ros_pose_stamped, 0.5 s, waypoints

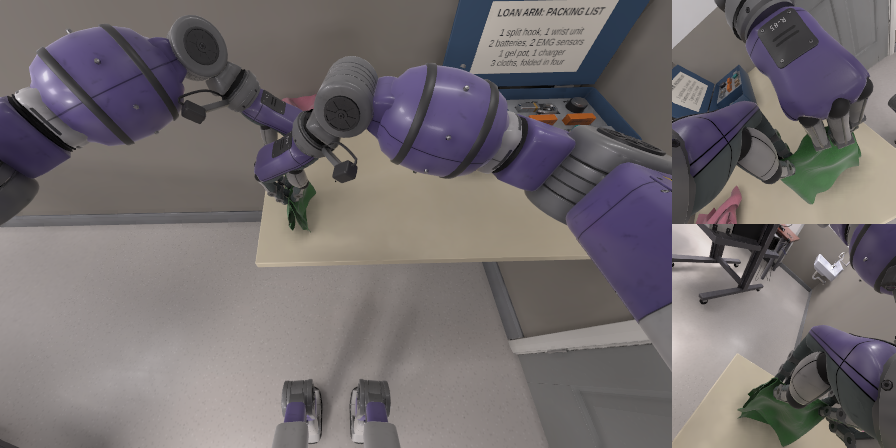R 433 89 906, 7 -1 -100, 1 100 -1, 1, tips 14 35 124, 20 53 126, 4 49 126, -13 47 122. L 518 89 909, 0 0 -100, 1 100 0, 0, tips 14 -34 125, 19 -49 125, 4 -49 124, -13 -47 121. Base. Head 0 60. Camera 156 1 1288, 50 0 -87, 0 -100 0
right_pose: {position: {x: 0.4333, y: 0.0893, z: 0.9064}, orientation: {x: 0.007, y: 0.999, z: -0.004, w: 0.033}}
right_gripper: {position: 0.0007}
right_thumb: {thumb_x: 0.0139, thumb_y: 0.0350, thumb_z: 0.1239}
right_index: {index_x: 0.0200, index_y: 0.0527, index_z: 0.1258}
right_middle: {middle_x: 0.0035, middle_y: 0.0487, middle_z: 0.1260}
right_ring: {ring_x: -0.0127, ring_y: 0.0472, ring_z: 0.1220}
left_pose: {position: {x: 0.5184, y: 0.0887, z: 0.9094}, orientation: {x: -0.006, y: -1.000, z: -0.001, w: 0.001}}
left_gripper: {position: 0.0000}
left_thumb: {thumb_x: 0.0143, thumb_y: -0.0341, thumb_z: 0.1246}
left_index: {index_x: 0.0194, index_y: -0.0487, index_z: 0.1250}
left_middle: {middle_x: 0.0036, middle_y: -0.0490, middle_z: 0.1243}
left_ring: {ring_x: -0.0126, ring_y: -0.0474, ring_z: 0.1211}
base: {forward: 0.0000, left: 0.0000, turn_left: 0.000}
head: {pan: -0.001, tilt: 1.049}

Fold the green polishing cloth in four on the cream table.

right_pose: {position: {x: 0.4330, y: 0.0999, z: 0.9065}, orientation: {x: 0.008, y: 0.999, z: -0.004, w: 0.032}}
right_gripper: {position: 0.0000}
right_thumb: {thumb_x: 0.0165, thumb_y: 0.0513, thumb_z: 0.1186}
right_index: {index_x: 0.0196, index_y: 0.0404, index_z: 0.1208}
right_middle: {middle_x: 0.0043, middle_y: 0.0430, middle_z: 0.1225}
right_ring: {ring_x: -0.0127, ring_y: 0.0469, ring_z: 0.1219}
left_pose: {position: {x: 0.5184, y: 0.0987, z: 0.9094}, orientation: {x: -0.007, y: -1.000, z: -0.002, w: 0.002}}
left_thumb: {thumb_x: 0.0170, thumb_y: -0.0539, thumb_z: 0.1177}
left_index: {index_x: 0.0194, index_y: -0.0374, index_z: 0.1201}
left_middle: {middle_x: 0.0044, middle_y: -0.0458, middle_z: 0.1231}
left_ring: {ring_x: -0.0126, ring_y: -0.0473, ring_z: 0.1212}
base: {forward: 0.0000, left: -0.0002, turn_left: 0.000}
